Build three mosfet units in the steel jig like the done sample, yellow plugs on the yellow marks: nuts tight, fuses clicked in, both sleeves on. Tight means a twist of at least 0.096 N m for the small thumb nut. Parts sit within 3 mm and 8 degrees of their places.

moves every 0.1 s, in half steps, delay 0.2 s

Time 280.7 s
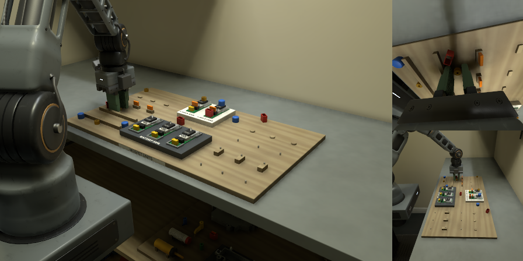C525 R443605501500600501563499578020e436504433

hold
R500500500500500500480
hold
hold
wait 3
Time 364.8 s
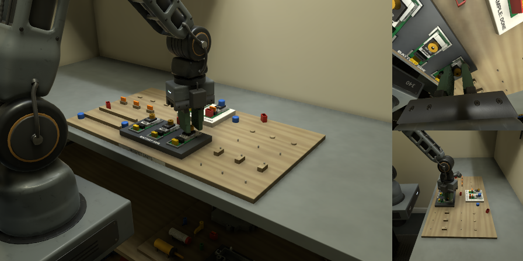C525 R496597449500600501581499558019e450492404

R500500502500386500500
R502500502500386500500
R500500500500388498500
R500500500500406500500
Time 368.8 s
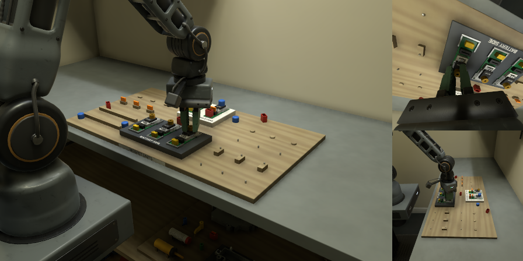C525 R496597450501600500403501524013e450492404

hold
hold
R500502500500500500510
R500502500500500498507
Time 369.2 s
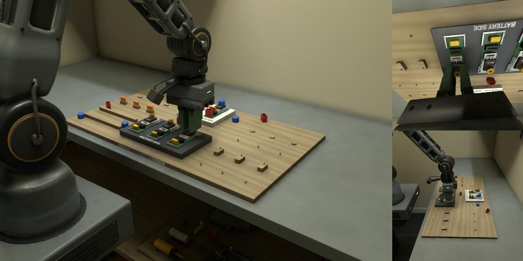C525 R496597450500600500416500555013e450492404

hold
hold
hold
hold
hold
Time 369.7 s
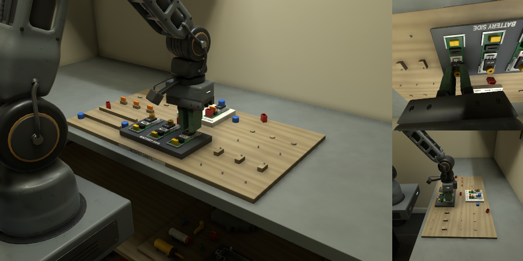C525 R496597450501600500417501555013e450492404

hold
R502500500500494500500
R500500500500470500500
R500500500500440500500
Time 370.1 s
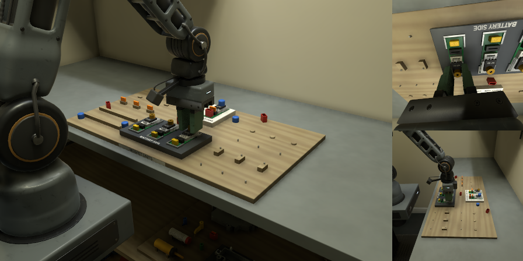C525 R496597450501600500416501554020e450492404

R500498500500412500500
R500498500500392500500
R500500500500386500500
R500500500500384500500
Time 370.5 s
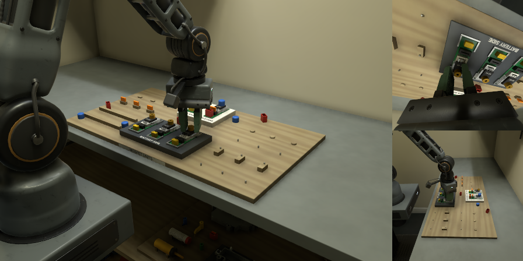C525 R496597450501600501400501494020e450492404

R500500500500384500500
R498500500500384500500
R498500500500384500500
R500500500500384500500
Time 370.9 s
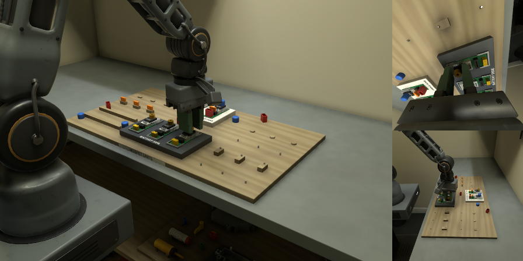C525 R496597450501600501441502419020e450492404

R500500500500384500500
R500500500498384500500
R500500500498384500500
R500500500500384500500
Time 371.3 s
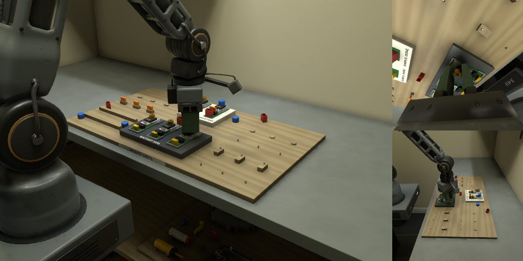C525 R495597450501600501526501403020e450492404

R500500498500384500500
R500500498500384500500
R502500500500384500500
R502500500500384500500
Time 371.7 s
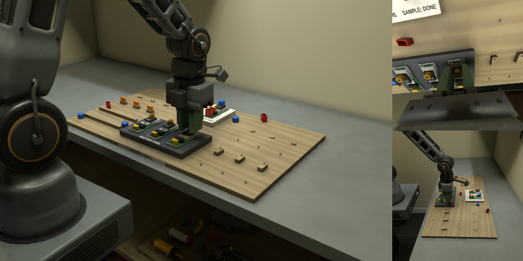C525 R496597449501600501591500459020e450492404

R500500500500384500500
R500500500500384500500
R500498500500384498500
R500498500500382498500
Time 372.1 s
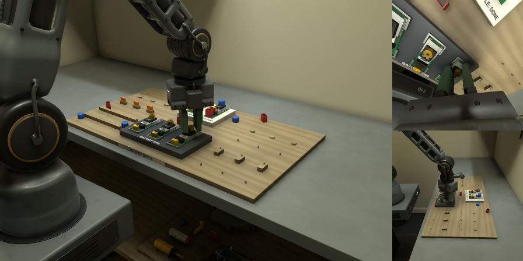C525 R496597450500600501589500545020e450492404

R500500500500382500500
R502502500498384500500
R502500500498386500500
R500498500500388500500
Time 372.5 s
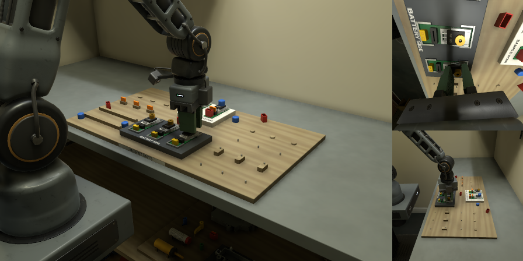C525 R496597450500600501520499598020e450492404

R500500500500404500500
R500500500500428500480
R500500502500460500500
R500500500
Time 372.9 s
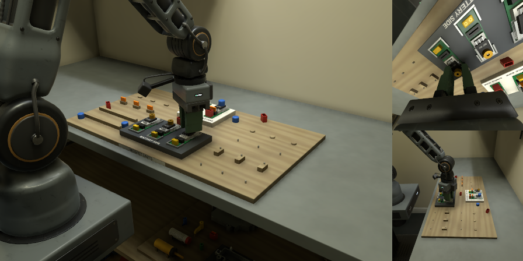C525 R496597450501600500451500587020e450492404

hold
hold
hold
R500500500500506500500
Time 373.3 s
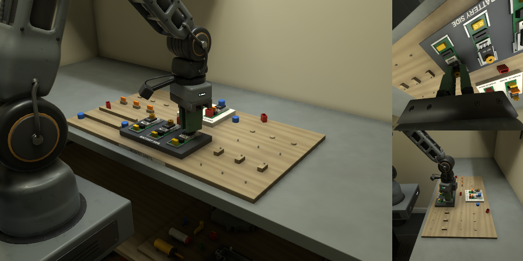C525 R496597450501600500446500584013e450492404

R500500500500530500500
R500502500500558500500
R500502500500586500500
R500500500500606500500
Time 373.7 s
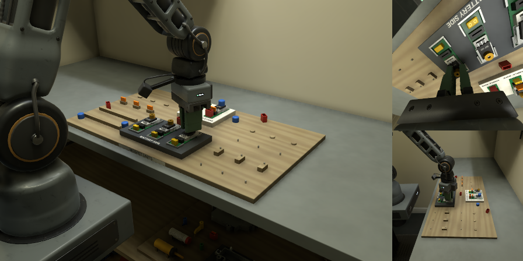C525 R496597450501600500461500592012e450492404

R500500500502614500500
R500502500502616500500
R500502500500616500500
R500500500500616500500
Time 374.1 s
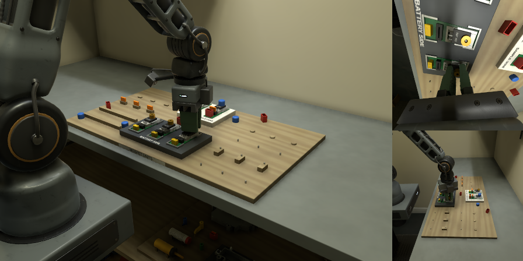C525 R496597449500600501549499587012e450492404

R500500500500616500500
R500502500500616500500
R500502502500616500500
R500500502502616500500
